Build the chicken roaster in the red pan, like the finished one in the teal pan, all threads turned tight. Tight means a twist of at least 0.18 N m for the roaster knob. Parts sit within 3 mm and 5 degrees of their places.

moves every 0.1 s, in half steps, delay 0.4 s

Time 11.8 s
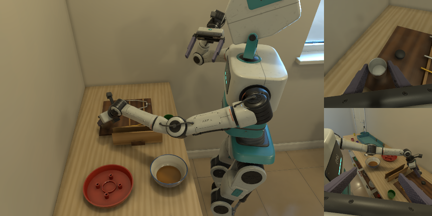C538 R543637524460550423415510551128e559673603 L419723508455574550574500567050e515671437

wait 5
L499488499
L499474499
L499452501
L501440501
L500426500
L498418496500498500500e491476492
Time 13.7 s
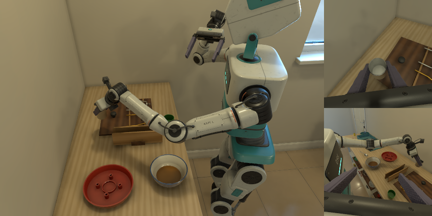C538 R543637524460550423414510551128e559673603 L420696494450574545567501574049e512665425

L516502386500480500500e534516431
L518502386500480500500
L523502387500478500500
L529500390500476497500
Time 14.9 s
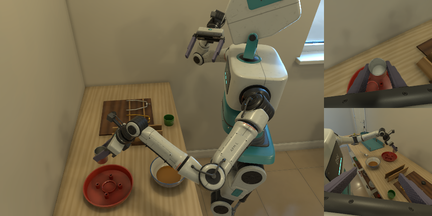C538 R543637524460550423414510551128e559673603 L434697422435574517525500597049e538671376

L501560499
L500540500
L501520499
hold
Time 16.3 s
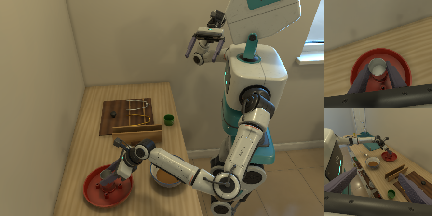C538 R543637524460550423415510551128e559673603 L438717410434574509514500599049e550674369

L500514500
L500510500
L500508500
hold
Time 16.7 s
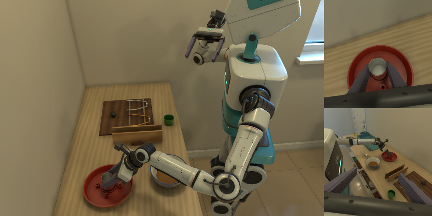C538 R543637524460550423415510551128e559673603 L439722410434574509514500599049e550676370

hold
L500500500500500500529
hold
hold
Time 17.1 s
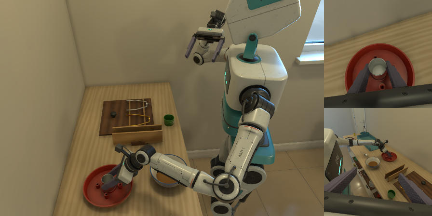C538 R543637524460550423415510551128e559673603 L439724410434574509514500599049e551677370

hold
hold
hold
hold
hold
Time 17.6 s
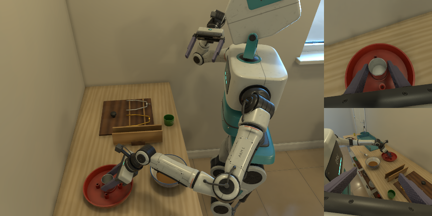C538 R543637524460550423415510551128e559673603 L439725410433574509514500599070e551677370

L504488498
L511470497
L520450496
L525434499
L523424508499498499500
L516426521499496499500
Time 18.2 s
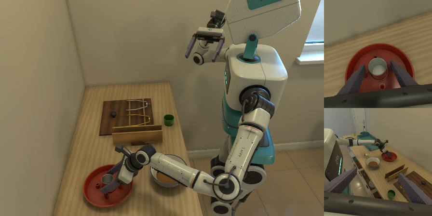C538 R543637524460550423415510551128e559673603 L439724410433574509514500599078e551677370

L503436541497490500500
L488448560496486499500
L477460574494484497500
L472466577493482499500
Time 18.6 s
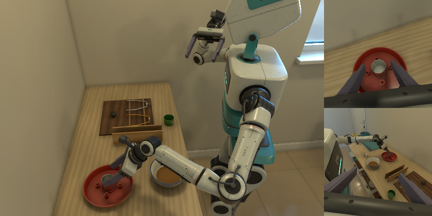C538 R543637524460550423415510551128e559673603 L444710410433574508513500599078e552671366

L470472582493482499500
L470478579493482499500e425492589
L475486565496486499500e444476563
L483490542493496499500e464466532
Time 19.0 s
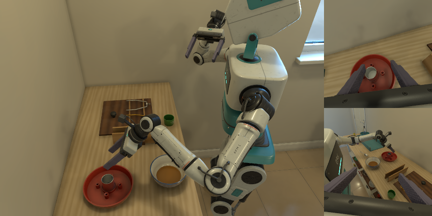C538 R543637524460550423415510551128e559673603 L442698422434575500504503600078e540673376

L491496519470530494500e480458501
L497500506446564488500
L500502500434578485500
L500500500432582486500
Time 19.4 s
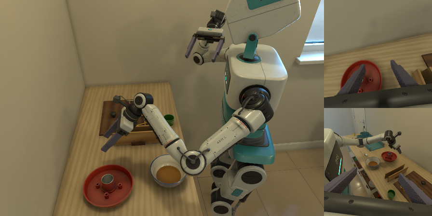C538 R543637524460550423415510551128e559672603 L436693439435575488491508599078e524672394

L500500500432582486500
L501500501433580484500
L500500500431580483500
L500500500430580484500
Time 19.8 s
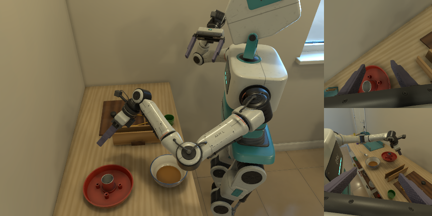C538 R543637524460550423415510551128e559673603 L435693441436575486529541587078e521663392

L500500500432580486500
L500500500433582484500
L500500500431582483500
L500500500430580484500
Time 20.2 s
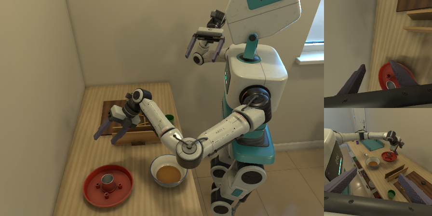C538 R543637524460550423415510551128e559673603 L435693441436575486571566525078e521656390

L500500500432580486500
L501500501437576485500
L501498499460546490500
L500500500486516498500
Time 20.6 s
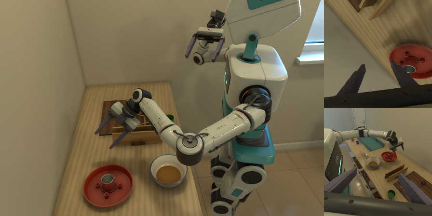C538 R543637524460550423415510551128e559673603 L435693441436575487569550447078e520649388

hold
L500500500500500500500
hold
hold
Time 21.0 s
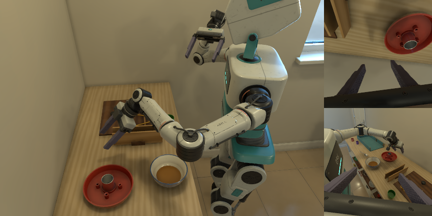C538 R543637524460550423415510551128e559673603 L435693441436575486534512407078e520645388

B499500493
B498500480
B496500466
L500498503 B494500454
L500500503 B493500443
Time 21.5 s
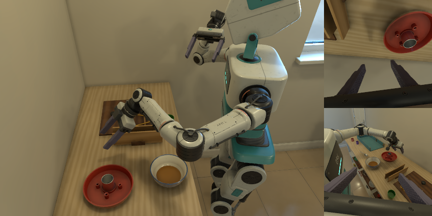C538 R543637524460550423415510551128e559673603 L435693441435575486533511406078e520645388

R501500501 L500500503 B492501435
R500500503 L500500503 B491501430
B491501427
B491500427
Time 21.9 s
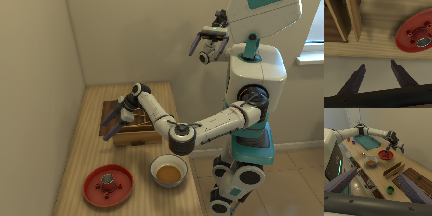C538 R549637529453550427420510559128e572673607 L433693457435575492524511404078e513645396

B492500430
B493501437
B493501445
B494500455
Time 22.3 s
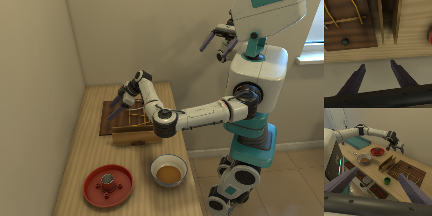C538 R563637540439550439434510574128e601673610 L434693493434575506503511401078e500645417

B496500468
L499500499 B498500482
R497500497
L498500496
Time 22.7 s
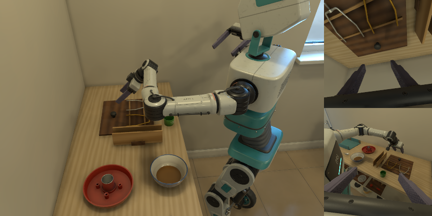C538 R577637547428550452449510586128e629673608 L442693526437575519484511402078e491645439

hold
hold
hold
L515504511499494501509
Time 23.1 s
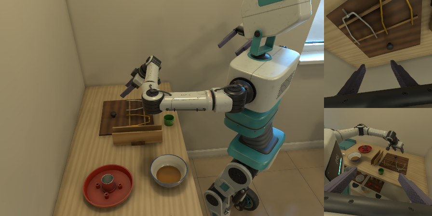C538 R582637548425550457455510589128e638673607 L446693537438575523478511403078e490645446

L531512526496486504526
L553520543493478507500
L564526554490472507540
L566534556490470507523
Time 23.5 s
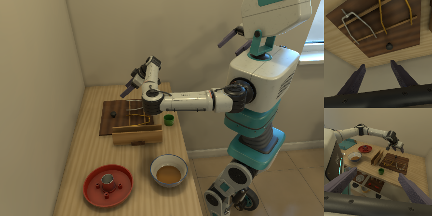C538 R582637548425550456455510589128e637673607 L446693536438575523478511403078e490644445

L560540550490472507508
L541552535492478506500e540516589
L518562522494486503500e532522557
L500554508
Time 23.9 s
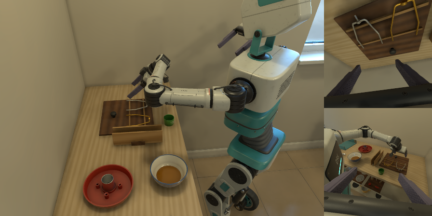C538 R582637548425550457455510589128e637672607 L456697544433573510492506400117e492646463

L494540500500498500500
L493520499
hold
L500500500
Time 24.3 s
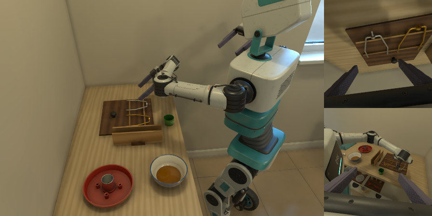C538 R582637548425550457455510589128e637672607 L465707553429570493510500400125e500651484

hold
L500502500
L492512500
L482524499
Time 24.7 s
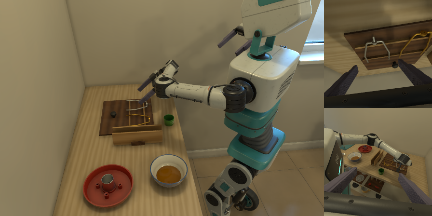C538 R582637548425550457455510589128e637673607 L464713553429570492511500401125e501653484

L472540498
L466552496
L466552496
L470542497
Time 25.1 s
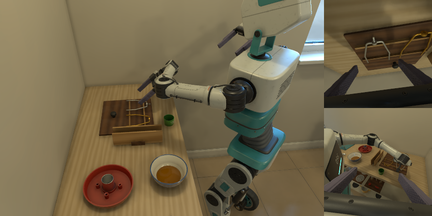C538 R582637548425550456455510589128e637673607 L464714553429570492510500401125e501654484

L480528498
L490516499
L497508500
hold
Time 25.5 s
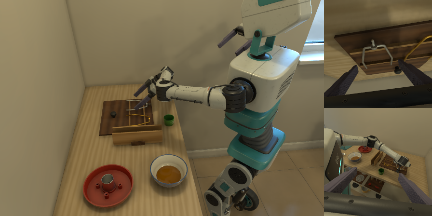C538 R582637548425550456455510589128e637673607 L457724552429570492511500401125e502658484

hold
L500498500500500500460
L500498500500500500460
L500500500500500500460
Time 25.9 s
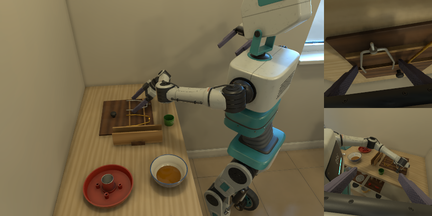C538 R582637548425550457455510589128e637673607 L454728552429570492511500401125e503660484

hold
L500500500500500500460
L500500500500500500490
L500500500500500500490
L500500500500500500490
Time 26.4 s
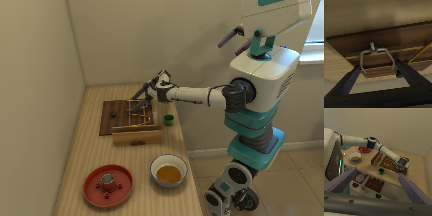C538 R582637548425550456455510589128e637673607 L454728552429570492510500401102e503660484

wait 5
L500488500
L500474500
L500454500
L500440500
L500426500
L497418497500502500500
L487420479501508501500
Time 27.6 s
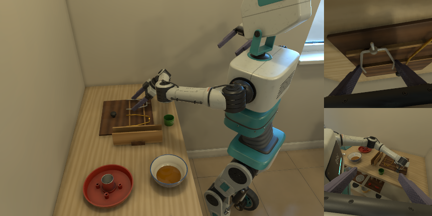C538 R582637548425550456455510589128e637673607 L454726552429570493510500401101e502659484

L473426459504514504500e462468424
L463438443506518505500
L456448432506522505500
L455452428506524505500
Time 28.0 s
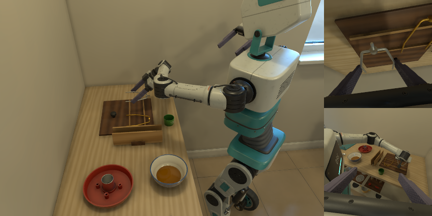C538 R582637548425550456455510589128e637673607 L454710552429570493509500400101e499651482

L453456424509524505500
L452458423509524505500
L450458421509524505500
L450458421510526504500
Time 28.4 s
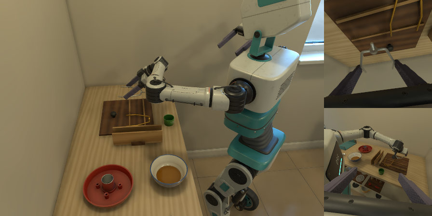C538 R582637548425550456455510589128e637673607 L446696540426567506495504400101e491644461

L453462421509526503500
L462470435506520503500
L473478456511508500500
L487490479532482486500
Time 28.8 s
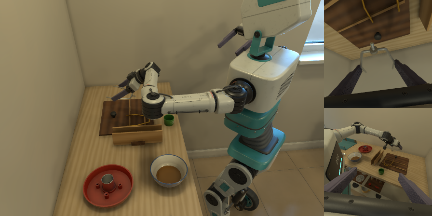C538 R582637548425550456455510589128e637673607 L436687523427563524476510403101e491641432

L496498493553456470500
L500500500565442462500
L500500500566442461500
L500500500566442461500
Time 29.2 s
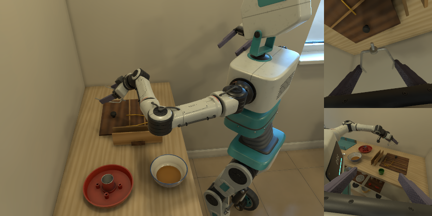C538 R582637548425550456455510589128e637673607 L428680510430560540463517409101e497641411

L499500499568442462500e500502500
L500500500568442462500
L501500501568442462500
L501502499566442461500
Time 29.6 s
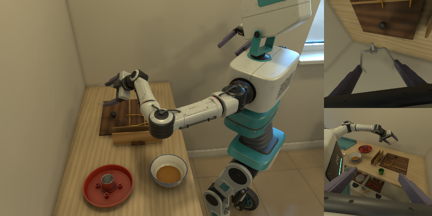C538 R582637548425550456455510589128e637672607 L427680509431560540506560421101e498643411

L500500500568442462500
L500498500568442462500
L501500501568442462500
L500500500566442461500
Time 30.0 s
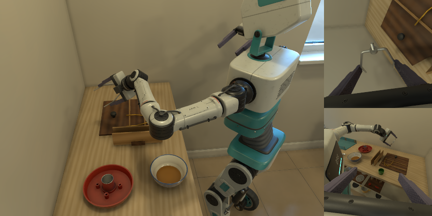C538 R582637548425550457455510589128e637672607 L427680509431560540553580472101e498644411

L500500500566442461500
L500500500569442461500e501504499
L500500500564446464500
L500498500539466479500
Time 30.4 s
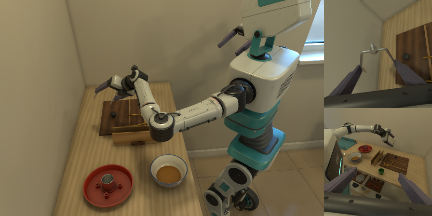C538 R582637548425550456455510589128e637672607 L427680509431560540572558538101e498646411

L501500501512488492500
L501500501501498499500
hold
B500500501
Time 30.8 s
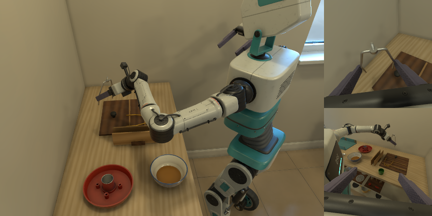C538 R582637548425550456455510589128e637673607 L427680509431560541555507583101e498648411

B501500508
B502500521
L498500496 B504500536
R499500499 B505500549
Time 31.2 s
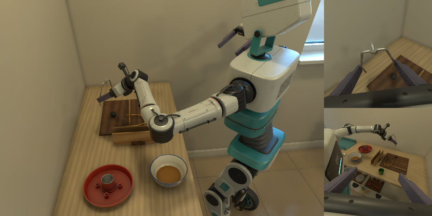C538 R582637548425550456455510589128e637673607 L427680509431560540551500586101e498648411

L500500497503500500500 B506500560
R499500499 B506501567
L500500497500500500500 B507501571
B507501572
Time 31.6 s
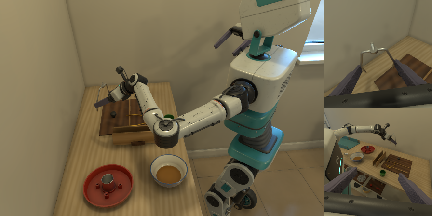C538 R576637546429550451448510585128e629673608 L425680494428560534543501590101e502648405

B507500569
B506500563
B505500554
L500498503 B504500543
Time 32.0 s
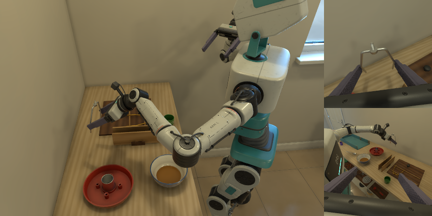C538 R561637538440550437432510572128e602673610 L424680456422560519524500597101e518648385

B503500529
L499498504 B502500514
R503500503 L499500504
hold
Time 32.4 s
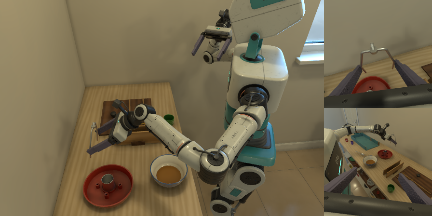C538 R550637528453550427420510559128e575673606 L430680423420560505506500600101e536648369

hold
hold
hold
hold
